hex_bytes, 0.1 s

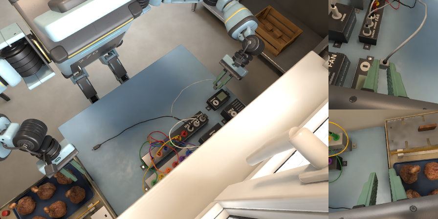R -270 793 95, 41 82 -40, -69 0 -72, 23. L 257 868 484, -55 70 -46, -64 1 77, 16. Base. Camera 991, 2 92 39, 100 -3 0

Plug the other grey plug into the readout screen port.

800800800800800800CB07BE78388B800800800FFF800800800
